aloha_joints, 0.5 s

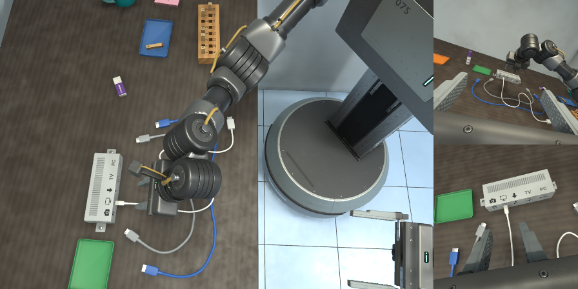R joints 69 -8 -32 50 -38 -98 -83, 758 -85 132, 49 -35 -80, -59 -81 0, 40. L joints 14 64 -2 142 -30 -16 -88, 484 247 266, 75 -66 -7, -65 -75 13, 110. Torso joints 651. Camera 718 138 924, -20 -27 -94, -83 56 1
[0.236, 1.121, -0.044, 2.479, -0.520, -0.282, -1.531, 1.00, 1.205, -0.146, -0.555, 0.868, -0.657, -1.716, -1.446, 0.36, 0.651]

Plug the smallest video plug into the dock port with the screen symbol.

done
